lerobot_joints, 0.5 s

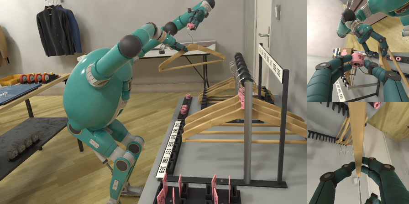R joints 145 65 -72 125 75 -64 -24, 502 37 306, 64 53 -56, -63 78 2, 6, tips 0 -11 144, 12 12 146, -12 12 146. L joints 144 59 -79 49 -12 99 133, 545 78 432, -33 -85 -42, -16 49 -86, 24, tips 0 21 145, 12 -21 146, -12 -21 146. Torso joints 300. Base. Camera 752 -1446 547, -28 90 -33, 96 26 -10
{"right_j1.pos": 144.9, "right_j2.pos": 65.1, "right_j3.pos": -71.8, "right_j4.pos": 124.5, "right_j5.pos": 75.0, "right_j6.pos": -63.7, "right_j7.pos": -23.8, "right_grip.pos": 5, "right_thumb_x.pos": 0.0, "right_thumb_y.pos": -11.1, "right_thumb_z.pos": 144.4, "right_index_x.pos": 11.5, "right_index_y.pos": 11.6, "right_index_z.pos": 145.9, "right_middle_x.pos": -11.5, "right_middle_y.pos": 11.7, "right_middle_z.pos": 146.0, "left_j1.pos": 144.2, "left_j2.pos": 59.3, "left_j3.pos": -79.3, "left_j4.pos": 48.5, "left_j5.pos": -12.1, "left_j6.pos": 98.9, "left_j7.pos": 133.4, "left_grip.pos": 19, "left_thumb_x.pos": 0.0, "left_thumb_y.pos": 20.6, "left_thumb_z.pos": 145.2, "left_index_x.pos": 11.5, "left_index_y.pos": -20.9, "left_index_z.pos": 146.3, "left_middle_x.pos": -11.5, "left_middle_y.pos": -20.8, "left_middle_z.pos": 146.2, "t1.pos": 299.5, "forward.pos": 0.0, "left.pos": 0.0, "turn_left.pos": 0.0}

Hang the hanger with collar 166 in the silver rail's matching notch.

{"right_j1.pos": 144.9, "right_j2.pos": 65.1, "right_j3.pos": -71.8, "right_j4.pos": 124.6, "right_j5.pos": 75.0, "right_j6.pos": -63.7, "right_j7.pos": -23.8, "right_grip.pos": 0, "right_thumb_x.pos": 0.0, "right_thumb_y.pos": 12.9, "right_thumb_z.pos": 131.3, "right_index_x.pos": 11.5, "right_index_y.pos": -8.7, "right_index_z.pos": 136.5, "right_middle_x.pos": -11.5, "right_middle_y.pos": -9.3, "right_middle_z.pos": 135.9, "left_j1.pos": 156.4, "left_j2.pos": 62.6, "left_j3.pos": -82.6, "left_j4.pos": 63.2, "left_j5.pos": -34.7, "left_j6.pos": 92.4, "left_j7.pos": 124.0, "left_grip.pos": 7, "left_thumb_x.pos": 0.0, "left_thumb_y.pos": 7.8, "left_thumb_z.pos": 140.6, "left_index_x.pos": 11.5, "left_index_y.pos": -8.4, "left_index_z.pos": 142.3, "left_middle_x.pos": -11.5, "left_middle_y.pos": -11.8, "left_middle_z.pos": 143.3, "t1.pos": 299.5, "forward.pos": -0.1, "left.pos": -0.2, "turn_left.pos": 0.0}
